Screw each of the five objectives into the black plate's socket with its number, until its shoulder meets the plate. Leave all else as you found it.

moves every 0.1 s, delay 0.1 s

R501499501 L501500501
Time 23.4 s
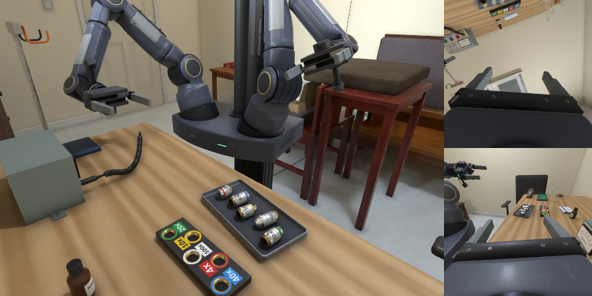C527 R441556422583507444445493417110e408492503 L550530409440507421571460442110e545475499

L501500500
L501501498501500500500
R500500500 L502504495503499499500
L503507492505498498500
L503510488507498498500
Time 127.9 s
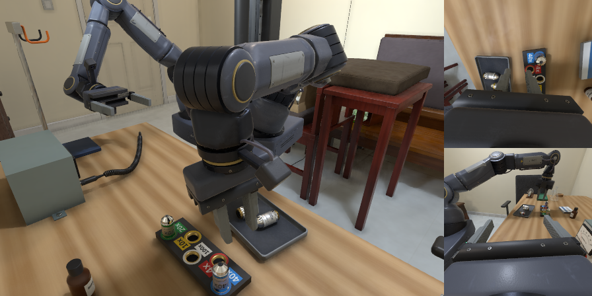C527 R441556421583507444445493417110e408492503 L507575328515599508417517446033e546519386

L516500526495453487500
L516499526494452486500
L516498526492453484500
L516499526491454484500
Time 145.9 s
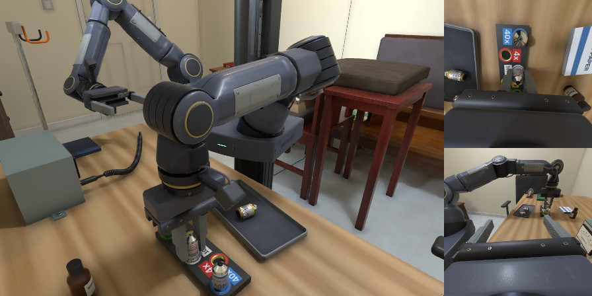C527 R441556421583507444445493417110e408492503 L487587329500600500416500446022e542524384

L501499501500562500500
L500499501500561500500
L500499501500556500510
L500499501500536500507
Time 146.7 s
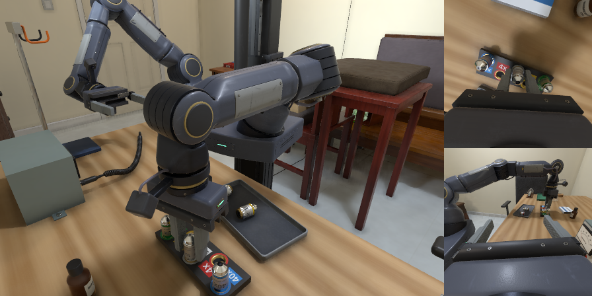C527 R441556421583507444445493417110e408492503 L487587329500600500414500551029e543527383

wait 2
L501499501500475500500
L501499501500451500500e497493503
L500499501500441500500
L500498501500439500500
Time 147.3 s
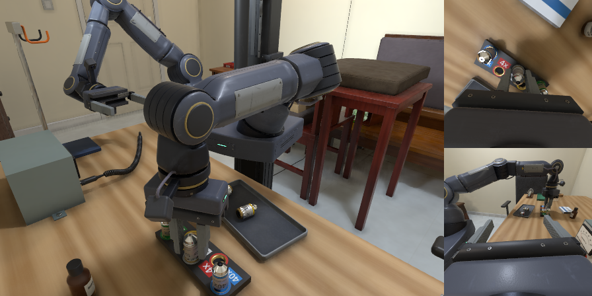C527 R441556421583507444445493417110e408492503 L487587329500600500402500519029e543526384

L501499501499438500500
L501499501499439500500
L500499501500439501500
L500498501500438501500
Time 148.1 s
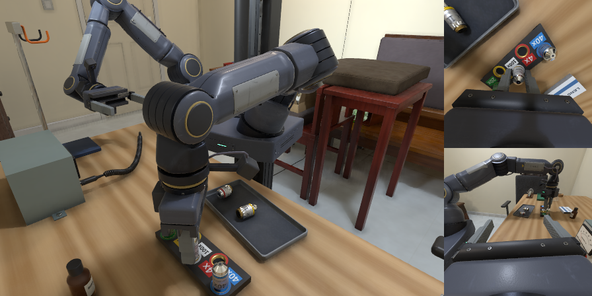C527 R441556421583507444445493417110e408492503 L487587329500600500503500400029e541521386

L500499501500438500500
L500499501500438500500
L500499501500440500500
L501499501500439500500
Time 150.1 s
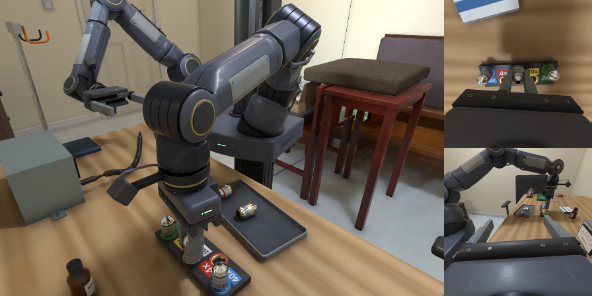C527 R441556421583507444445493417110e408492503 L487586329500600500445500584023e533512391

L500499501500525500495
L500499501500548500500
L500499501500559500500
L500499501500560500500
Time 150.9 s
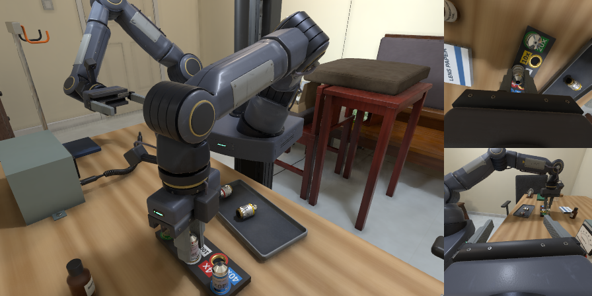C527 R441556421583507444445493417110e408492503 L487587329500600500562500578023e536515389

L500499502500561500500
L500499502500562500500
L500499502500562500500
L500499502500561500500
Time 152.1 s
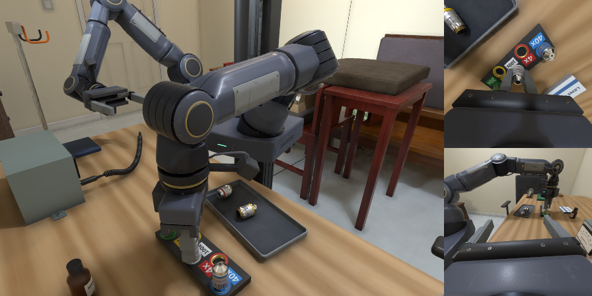C527 R441556421583507444445493417110e408492503 L487587329500600500479500402023e541522385

L500499501500561500500
L500499501500561500500
L501499501500561500500
L501499501500561500500
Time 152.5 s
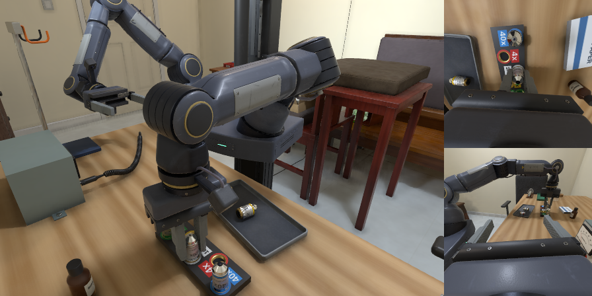C527 R441556421583507444445493417110e408492503 L487587329500600500410500456023e542525384

L500499501500562500500
L500499501500557500510
L500499501500536500507
L500499501500514500500
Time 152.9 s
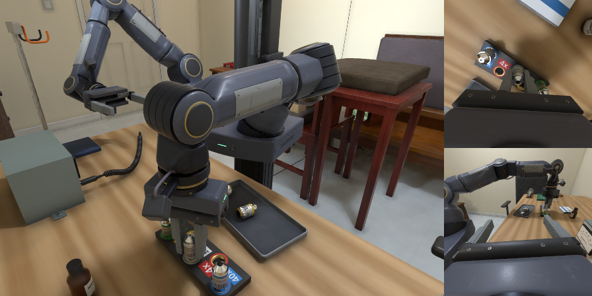C527 R441556421583507444445493417110e408492503 L487587329500600500412500547023e543527383

hold
hold
hold
hold
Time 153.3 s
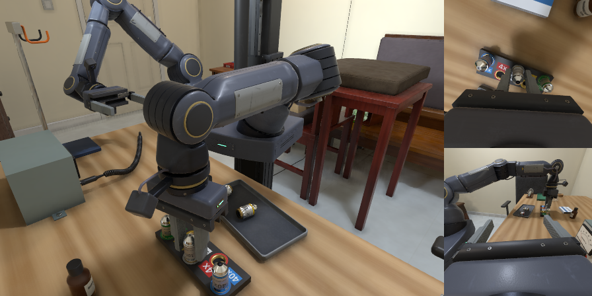C527 R441556421583507444445493417110e408492503 L487587329500600500414500552030e543527383

hold
L501499501500475500500
L501499501500450500500
L500499501500439500500e496493503
L500499501500439500500
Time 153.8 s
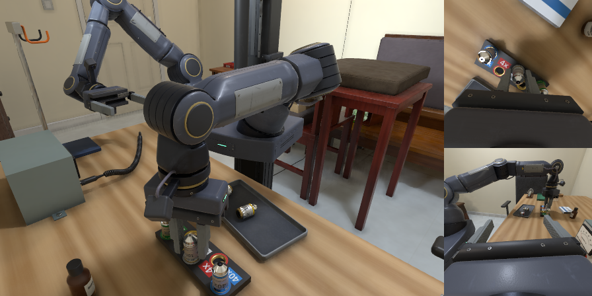C527 R441556421583507444445493417110e408492503 L487587329500600500402500518030e543526384

L500498501499439500500
L501499501499440500500
L501499501500439501500
L500499501500439501500
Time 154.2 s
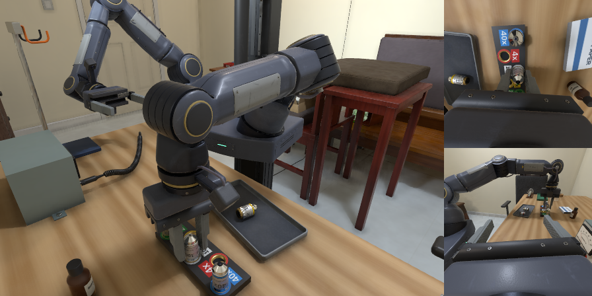C527 R441556421583507444445493417110e408492503 L487587329501600500424500435030e542523385

L500499501500439500500
L500499501500439500500
L501499501500439500500
L501499501500439500500
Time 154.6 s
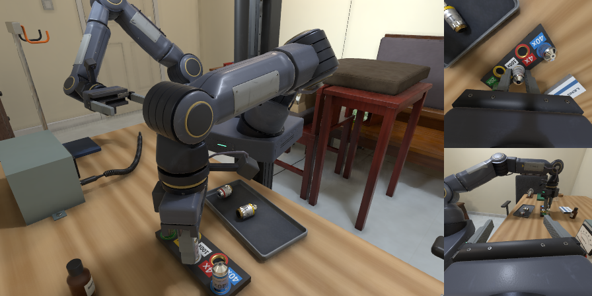C527 R441556421583507444445493417110e408492503 L487587329500600500503500400030e541521386

L500499501500439500500
L500499501500439500500
L500499501500440500500
L501499501500440500500
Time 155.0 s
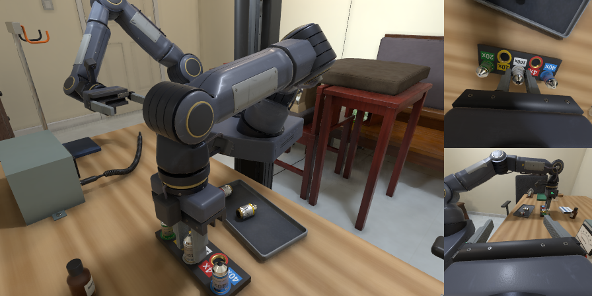C527 R441556421583507444445493417110e408492503 L487587329500600501580500441030e540519386

L501498501500439500500
L500498501500438500500e492493504
L500499501500439500500
L500499501500440500500
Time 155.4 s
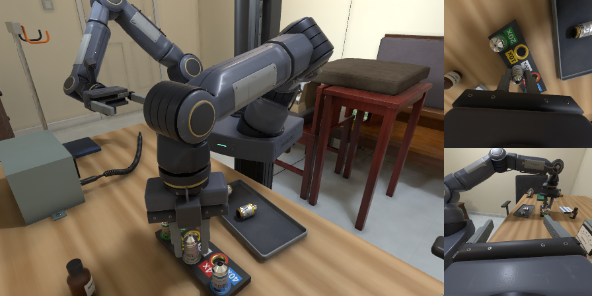C527 R441556421583507444445493417110e408492503 L487586329500600501597500526030e538516388

L500499501500439500500
L501499500500439500500
L501499501500440500500
L500499501500439500500
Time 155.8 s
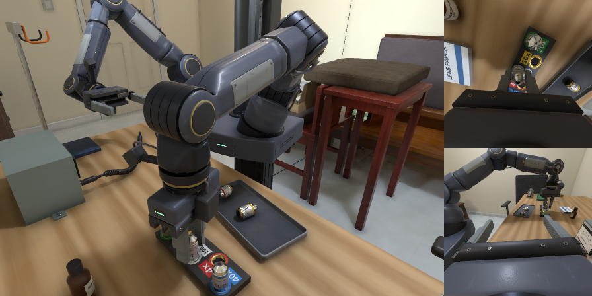C527 R441556421583507444445493417110e408492503 L487586329500600500541500591030e536514389

L500499501500440500500
L500499500500443500489
L500499501500463500500
hold
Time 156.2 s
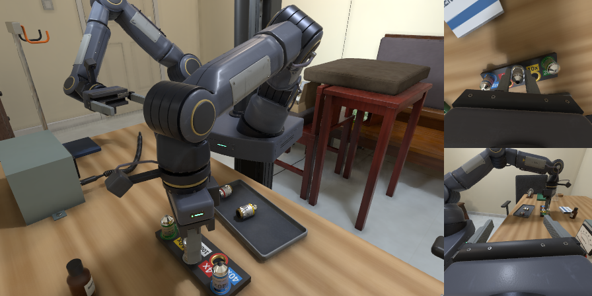C527 R441556421583507444445493417110e408492503 L487586329500600500456500590030e533512391

L501499502500498500500
L501499502500504500500
L501499502500525500496
L501499502500548500500
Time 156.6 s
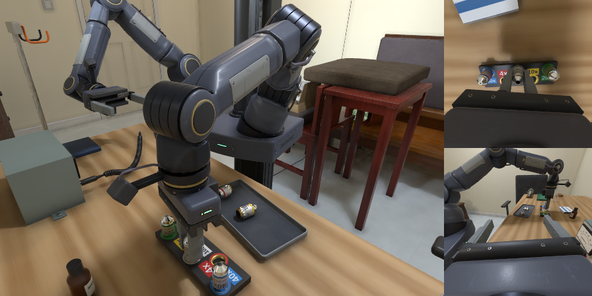C527 R441556421583507444445493417110e408492503 L487586329500600500447500585022e533512391

L501499502500560500500
L501499501500563500500
L501499501500563499500
L501499501500562500500
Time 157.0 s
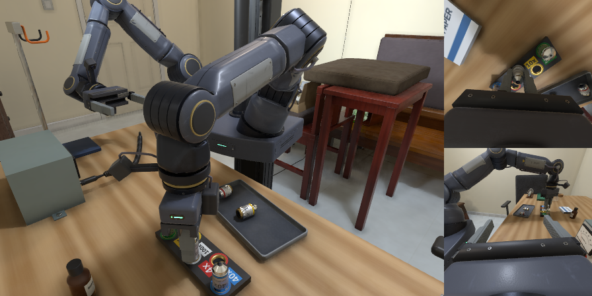C527 R441556421583507444445493417110e408492503 L487586329500600500521500598022e536514389

L501499501500562500500
L501499501499561500500e502504497
L501499501499562500500
L501499501500560500500
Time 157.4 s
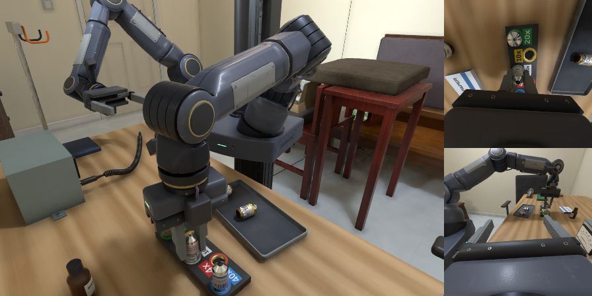C527 R441556421583507444445493417110e408492503 L487586329500600500590500543022e537516388

L500499501500560500500
L500499501500562500500
L500499501500562500500
L500499501500561500500
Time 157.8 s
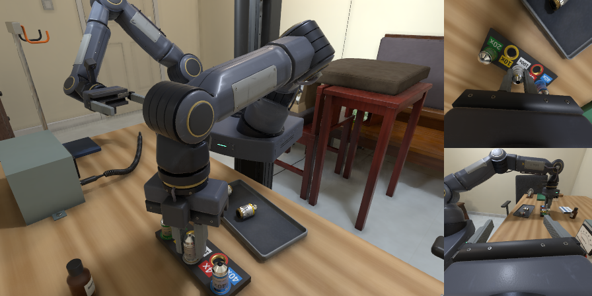C527 R441556421583507444445493417110e408492503 L487587329500600500590500457022e539519387

L500499501500560500500
L500499501500562500500
L500499501500562500500
L500499501500561500500
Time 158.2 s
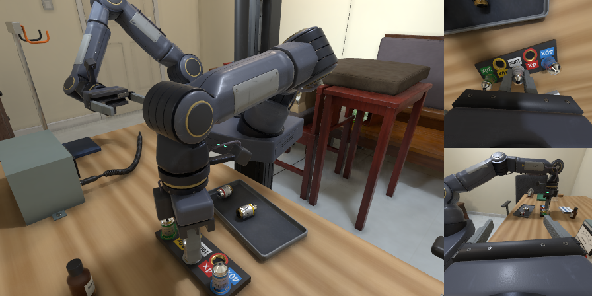C527 R441556421583507444445493417110e408492503 L487587329501600500523500403022e541521386

L500499501500562500500
L500499501500561500500
L500499502500560500500
L500499502500561500500
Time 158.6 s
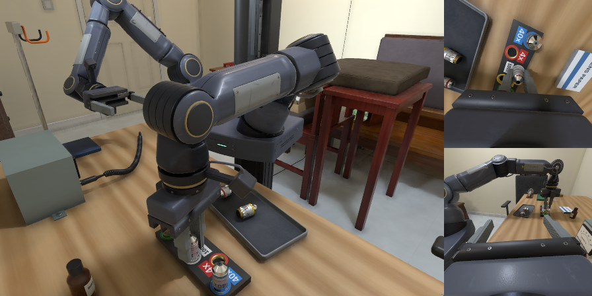C527 R441556421583507444445493417110e408492503 L487587329500600500438500422022e542523385

L500499502500560500500
L500499502500561500500
L500499502500561500500
L500499502500557500510
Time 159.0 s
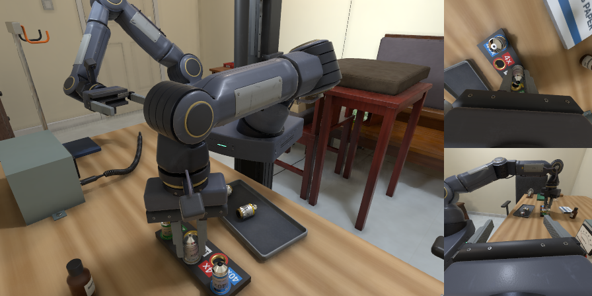C527 R441556421583507444445493417110e408492503 L487587329500600500400500499022e543526384

L500499502500537500507
L501499502500514500500
hold
hold
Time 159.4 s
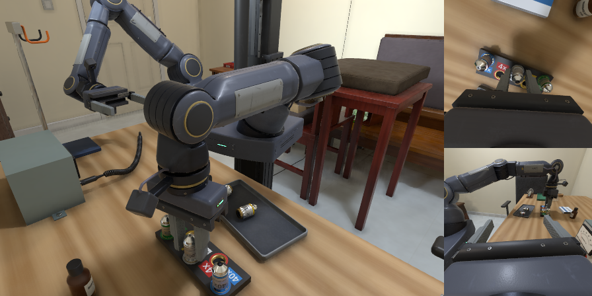C527 R441556422583507444445493417110e408492503 L487586329500600500415500552032e544527383

L500500500
hold
hold
hold
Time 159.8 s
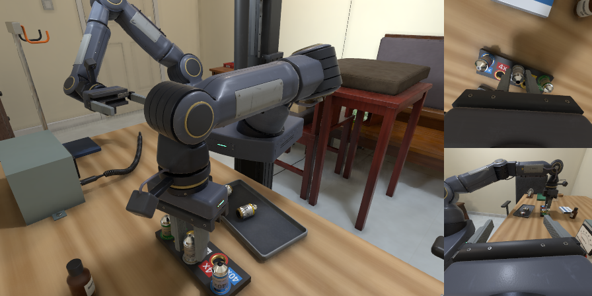C527 R441556421583507444445493417110e408492503 L487587329500600500414500552029e544527383

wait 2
L500499501500475500500
L500499501500450500500
L500498501500439500500e495492503
L501499501500440500500
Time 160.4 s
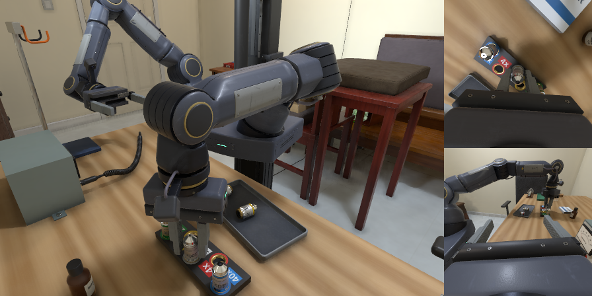C527 R441556421583507444445493417110e408492503 L487587329500600500400500508029e543526384

L500498501500439501500
L501499501500438500500
L501499501500439500500
L500499501500439500500
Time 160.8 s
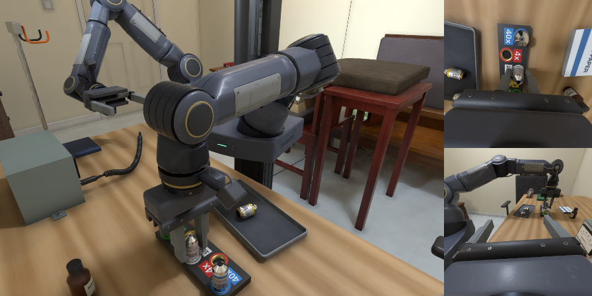C527 R441556421583507444445493417110e408492503 L487587329500600500432500427029e542523385

L500499501500440500500
L500499501500438500500
L500499501499439500500
L501499501499440500500
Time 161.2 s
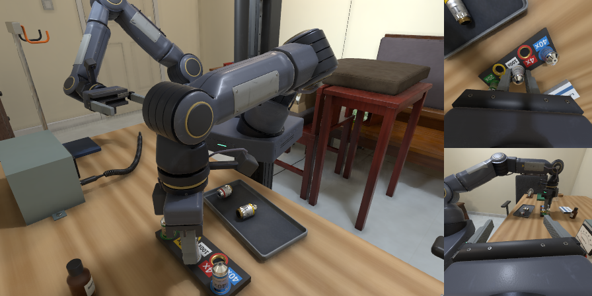C527 R441556421583507444445493417110e408492503 L487587329500600500515500401029e541521385

L500499501500439500500
L500499501500438501500
L500499501500439500500
L501499501500439500500
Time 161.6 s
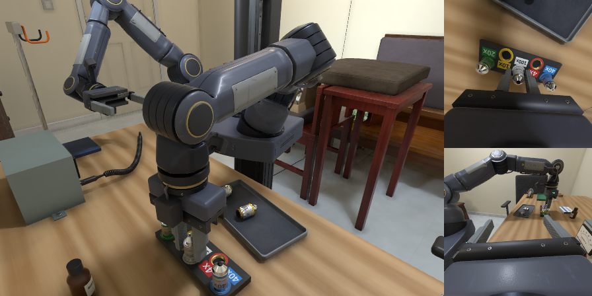C527 R441556421583507444445493417110e408492503 L487587329500600500586500449029e540519386

L500498501500438500500
L500498501500439500500
L500499501500439500500
L501500501500438500500e492493504
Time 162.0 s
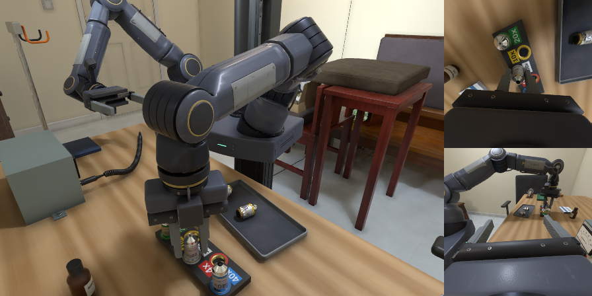C527 R441556421583507444445493417110e408492503 L487586329500600500593500536029e538517388

L501499501500439500500
L500498501500440500500
L500499501500439500500
L500499501500439500500
